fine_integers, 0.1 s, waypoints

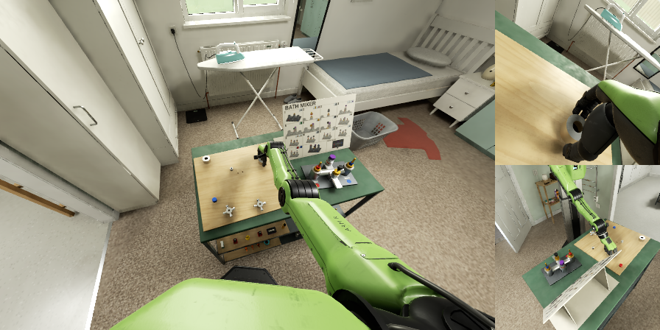R 697 -26 31, 0 0 -100, 96 27 0, 50, tips 15 14 124, 24 79 126, 6 80 125, -10 41 66. Base. Camera 124 6 734, 60 5 -80, 9 -100 0
69668,-2577,3079,-18938,-25051,21,5028,1515,1429,12433,2368,7914,12565,612,8001,12538,-987,4064,6631,0,0,0

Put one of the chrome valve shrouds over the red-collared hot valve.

69678,-2574,3144,-18910,-25024,41,3327,1524,2221,12434,2370,6811,12568,609,7026,12536,-985,4080,6644,-1,0,-3
